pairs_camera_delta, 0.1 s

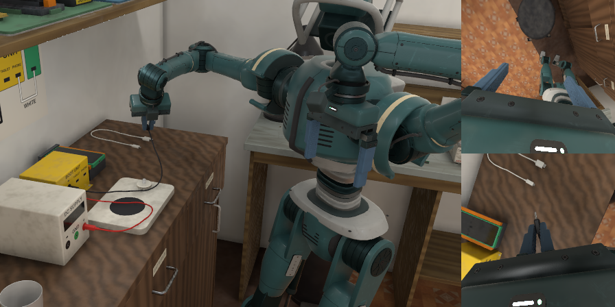R -251 -85 1461, -21 58 79, 94 -10 32, 10. L 179 19 832, -6 90 43, -55 -39 74, 110. Base. Camera 713, 6 -90 -43

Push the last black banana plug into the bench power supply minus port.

R: position x=+1 y=+6 z=-37 rotation rx=+0.2 ry=-4.1 rz=-1.9 grip=-10 | L: position x=+0 y=+0 z=+0 | base forward=+0 left=+0 turn_left=+0.0
